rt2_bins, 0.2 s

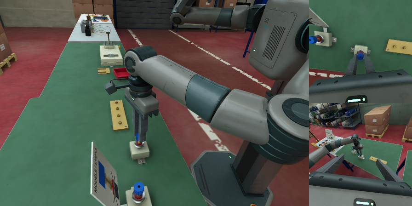R 467 -24 466, 47 71 -53, 66 -68 -33, 128. L 649 317 84, 0 0 -100, 52 -85 0, 25. Camera 632 748 496, -5 -84 -54, -100 1 6

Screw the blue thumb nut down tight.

0 128 128 128 128 128 128 0 128 128 128 128 128 127 174
